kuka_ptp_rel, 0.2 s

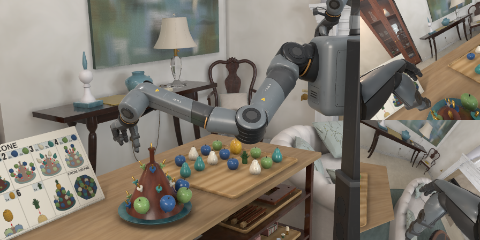R joints 84 56 -43 99 -111 99 -126, 544 -65 506, 0 0 -100, 100 0 0, 96, tips 17 -13 122, 29 106 123, 6 107 125, -18 107 121. L joints -43 34 74 92 86 -71 -23, 103 759 238, 29 -10 -95, -77 -61 -18, 62, tips 17 -7 124, 27 -86 125, 6 -86 125, -13 -40 66. Torso joints 749. Base. Camera -1316 632 645, 97 -3 -23, -4 -100 -4

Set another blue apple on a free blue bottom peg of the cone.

R: PTP_REL {A1 0.00, A2 0.03, A3 0.02, A4 0.06, A5 0.02, A6 0.02, A7 0.03}
L: PTP_REL {A1 2.76, A2 2.40, A3 -5.60, A4 1.07, A5 -5.58, A6 3.49, A7 5.33}
L: GRIP(62.1)
